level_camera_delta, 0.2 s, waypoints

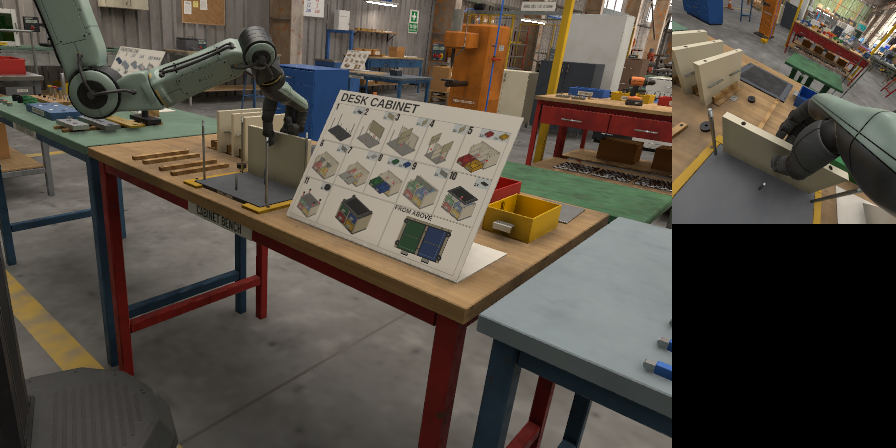R -132 248 1291, -15 97 18, 67 -3 74, 28, tips 19 33 149, 31 80 150, 8 80 150, -13 49 79. Base. Camera 1233, 2 34 94, 100 -6 0

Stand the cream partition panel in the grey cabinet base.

R500493500500500500499t500500500i500500500m500500500r500500500
